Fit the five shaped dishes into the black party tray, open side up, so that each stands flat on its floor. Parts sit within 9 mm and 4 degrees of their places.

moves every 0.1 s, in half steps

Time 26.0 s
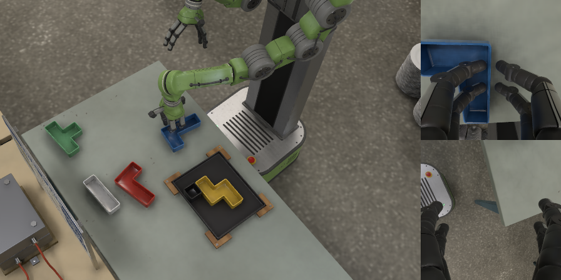C560 R504879573487591460413470462126t518426647i518574647m482574647r482426647e563870632 L495905501500600500447500585010t518513646i518487646m482487646r482513647e566847529

Lt500496501i500504500m500504500r500495500
Lt500496500i500504500m500504500r500495500
Lt500495500i500505500m500505500r500495500
Lt500495500i500505500m500505500r500495500
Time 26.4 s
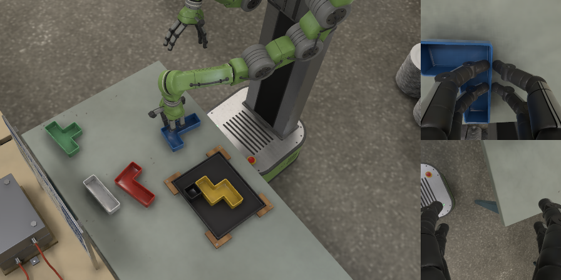C560 R504879573487591460413470462126t518426647i518574647m482574647r482426647e563870632 L495904501500600500447500585001t518508647i518491647m482491647r482508647e566846529

Lt500499499i500501499m500502499r500498499
Lt500489494i500517491m500517491r500483491
Lt500479487i500531480m500531480r500469479
Lt500472482i500538472m500539471r500461470
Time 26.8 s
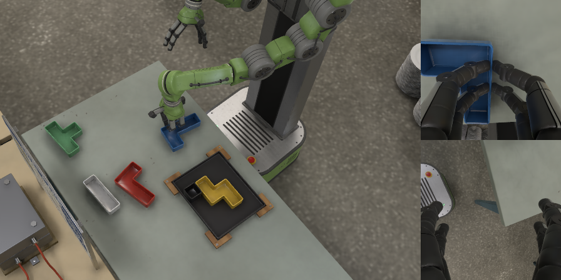C560 R504879573487591460413470462126t518426647i518574647m482574647r482426647e563870632 L495905501500600500447500585000t518506646i518493645m482493646r482506646e566847529

Li500537473m500538472r500462471
Lt500474483m500537473r500462472
hold
L502492500
L502480500498500500500
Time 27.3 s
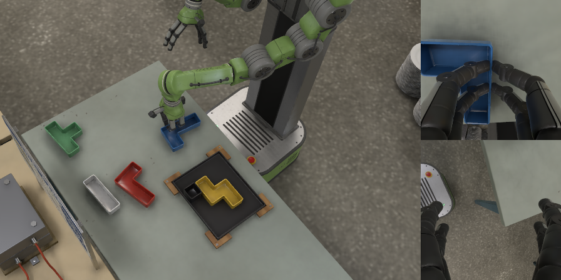C560 R504879573487591460413470462126t518426647i518574647m482574647r482426647e563870632 L495904501500600500447500585000t518505645i518493645m482493645r482505646e566846529

L504466499498498500500
L507450497498494500500
L512446491498488498500
L516454483498480498500
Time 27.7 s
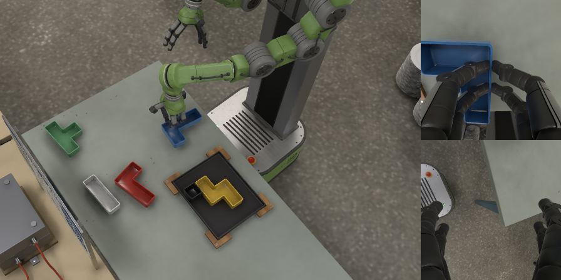C560 R504879573487591460413470462126t518426647i518574647m482574647r482426647e563870632 L496895500500600499443501582000t518505645i518493645m482493645r482505646e566843529

L522466476498472498500
L527480471498466498500
L530488468498464498500
L532494466498462498500
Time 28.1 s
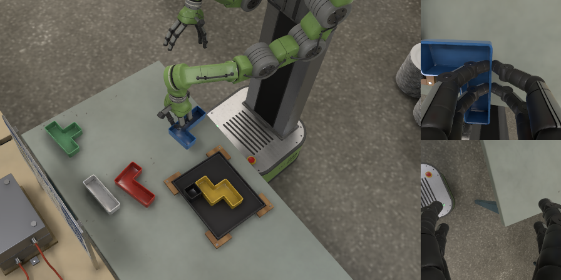C560 R504879573487591460413470462126t518426647i518574647m482574647r482426647e563870632 L501890493502600498425503566000t518505645i518493645m482493645r482505646e568842527

L532496468498462498500
L532496466498462498500
L532496466498460500500
L532496468500462500500
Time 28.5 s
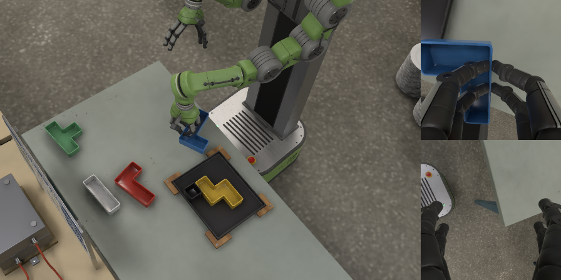C560 R504879573487591460413470462126t518426647i518574647m482574647r482426647e563870632 L507889486503600498409504541000t518505645i518493645m482493645r482505646e571843524

L532496468500462498500
L532496466500462498500
L532496466500462500500
L532496468498462500500
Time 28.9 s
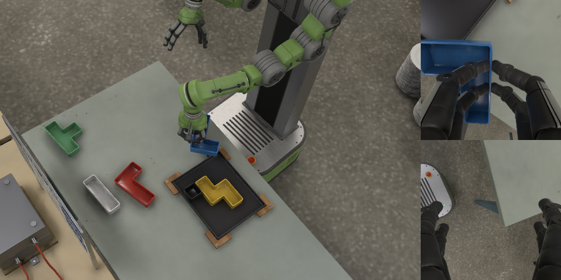C560 R504879573487591460413470462126t518426647i518574647m482574647r482426647e563870632 L514889478504600500401504513000t518505645i518493645m482493645r482505646e574844521

L532496468498462500500
L532496468500460500500
L532498466500462498500
L530498466500462498500
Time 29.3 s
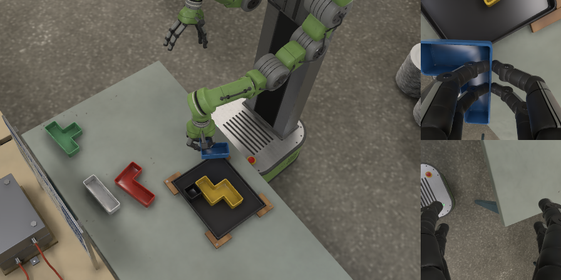C560 R504879573487591460413470462126t518426647i518574647m482574647r482426647e563870632 L521889471504600500402504483000t518505645i518493645m482493645r482505646e576844518

L530498468500462500500
L532496468498462500500
L532496468498462498500
L532498468500462500500
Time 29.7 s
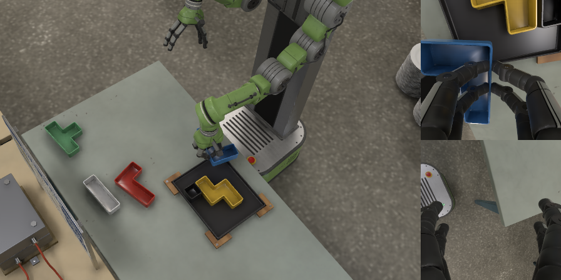C560 R504879573487591460413470462126t518426647i518574647m482574647r482426647e563870632 L527888463504600501411504455000t518505645i518493645m482493645r482505646e579845514

L532498468500462500500
L532498468500462500500
L532498468500460500500
L532498468500460500500
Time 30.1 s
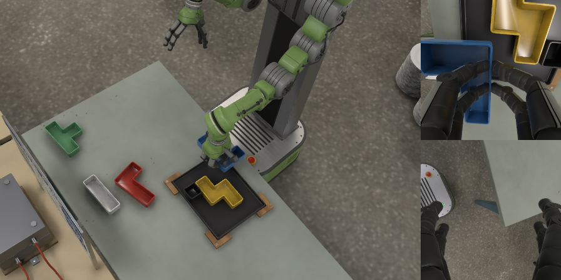C560 R504879573487591460413470462126t518426647i518574647m482574647r482426647e563870632 L534889456503600503428504431000t518505645i518493645m482493645r482505646e581846510

L532498468500462500500
L530498466498462500500
L532500468498462500500
L532498468500462500500
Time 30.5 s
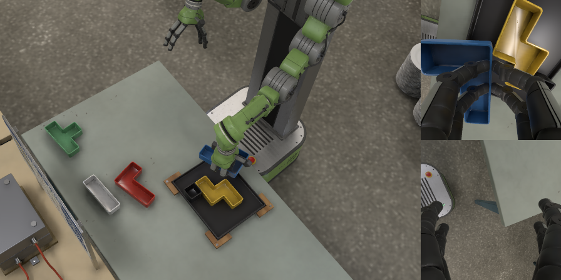C560 R504879573487591460413470462126t518426647i518574647m482574647r482426647e563870632 L541889448502600503451504413000t518505645i518493645m482493645r482505646e583846506

L532498468500462500500
L530498468500462500500
L530500468500462500500
L532500468500462500500
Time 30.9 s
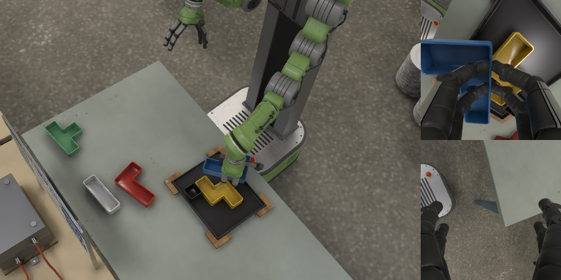C560 R504879573487591460413470462126t518426647i518574647m482574647r482426647e563870632 L547889440501600504479504402000t518505645i518493645m482493645r482505646e585846501

L531500470500462500500
L531498470498462500500
L532498468498462500500
L532500468500462500500
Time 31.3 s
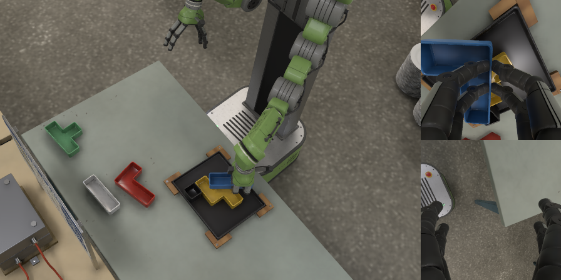C560 R504879573487591460413470462126t518426647i518574647m482574647r482426647e563870632 L554890433500600504508504400000t518505645i518493645m482493645r482505646e588846497

L530500468500462500500
L530500468500462500500
L529502470500462500500
L531502470498460500500
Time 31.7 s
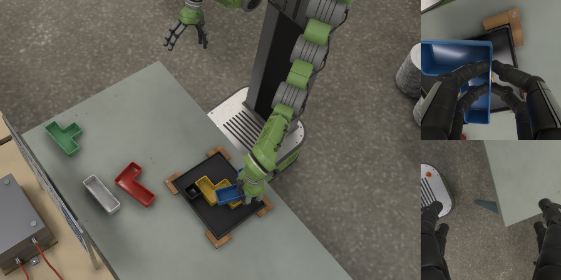C560 R504879573487591460413470462126t518426647i518574647m482574647r482426647e563870632 L560890425499600504537505407000t518505645i518493645m482493645r482505646e590845492

L529500472498464500500
L526500475500470500500
L520500482500476500500
L513500489498484500500
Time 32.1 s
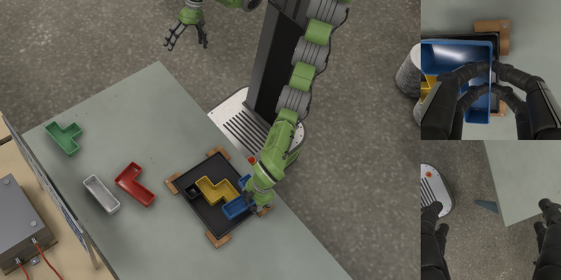C560 R504879573487591460413470462126t518426647i518574647m482574647r482426647e563870632 L565891420498600504556504418000t518505645i518493645m482493645r482505646e593844488

L507498495498490500500
hold
L502496502
hold
hold
